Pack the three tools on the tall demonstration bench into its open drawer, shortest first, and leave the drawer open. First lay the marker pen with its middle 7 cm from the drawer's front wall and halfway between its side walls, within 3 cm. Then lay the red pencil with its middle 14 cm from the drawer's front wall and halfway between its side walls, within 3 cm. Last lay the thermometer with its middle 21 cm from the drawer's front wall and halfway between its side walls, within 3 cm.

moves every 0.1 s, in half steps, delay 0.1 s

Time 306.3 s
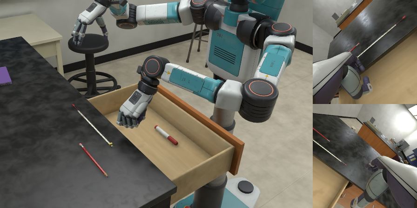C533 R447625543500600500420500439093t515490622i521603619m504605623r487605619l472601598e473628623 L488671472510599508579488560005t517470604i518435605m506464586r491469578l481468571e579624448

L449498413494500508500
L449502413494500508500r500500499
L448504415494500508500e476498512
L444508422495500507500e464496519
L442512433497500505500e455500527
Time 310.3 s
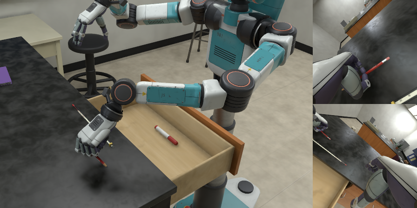C533 R447625543500600500420500439093t515490622i521603619m504605623r487605619l472601598e473627623 L462670436500600500579500561000t518460603i520446603m506467579r492471572l483469563e564623456

Li501506497m500501496r500501496
Lm500501496r500501496l501500497
Lm500500496r500500496l501500497
L503500503
L511500517e512496490
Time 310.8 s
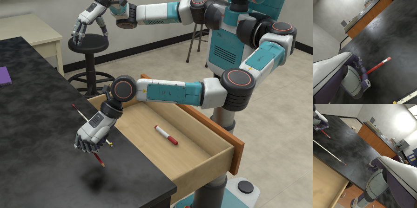C533 R447625543500600500421500439093t515490622i521603619m504605623r487605619l472601598e473627623 L462668436500600500579500561000t518460604i521447603m506468573r492472566l483469558e564622456

L521498532t500493496m500500498r500500497
L537496555
L551498572
L557498582
L558498587e536502481
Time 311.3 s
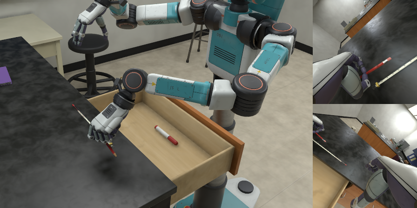C533 R447625543500600500421500439093t515490622i521603619m504605623r487605619l472601598e473628622 L471668449500600500579500561000t517460604i522447603m507468570r492472564l483469557e572622451

L560500588e531500485
L560502588e527506488
L560512588e516512494
L557526585e512520498
L552538582t502493496r499499498e507528502
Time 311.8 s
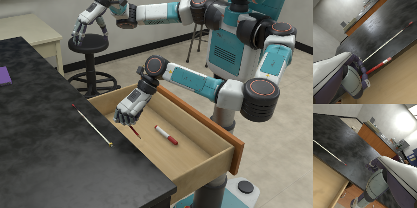C533 R447625543500600500421500439093t515490622i521603619m504605623r487605619l472601598e473628623 L487669473500600500579500561000t517460604i522447603m507468570r492472564l483469557e579624447

L549552579e501532507
L543564571e496538511
L537574563e496546514
L532584554e497552518
L527588548e498550520
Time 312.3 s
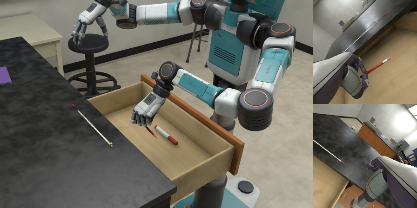C533 R447625543500600500420500439093t515490622i521603619m504605623r487605619l472601598e473628623 L499686492500600500579500561000t518460604i522447603m507468570r492471564l483469556e580634450

L524590545
L523588541
L519574536
L514558527
L511542517
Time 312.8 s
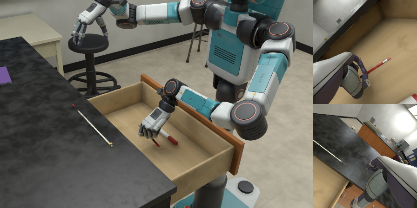C533 R447625543500600500420500439093t515490622i521603619m504605623r487605619l472601598e473628623 L505709503500600500579500561000t518460604i522447603m507468570r492471564l483469556e579648456

L509532511e501512507
L509528508
L508524506t501495496i499504497r500500499
L505514503t501498499i500501499l500500501
Lt500501500i501500500r499500500l499500500
